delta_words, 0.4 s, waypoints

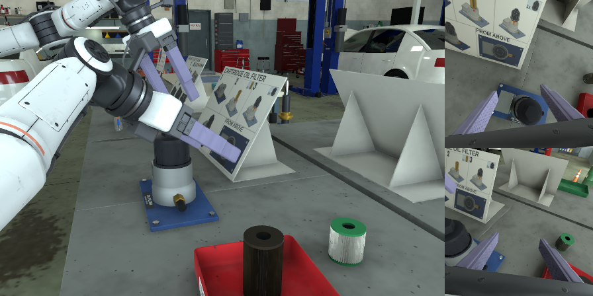R -19 183 588, 62 58 53, 64 1 -77, 92. L -102 128 801, 40 91 12, 67 -20 -71, 96. Camera 361, 0 30 95, 100 1 0

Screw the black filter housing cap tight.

R right 0 tipaway 0 L right 10 up 16 away 53 tipnear 3 ccw 12 tipright 22
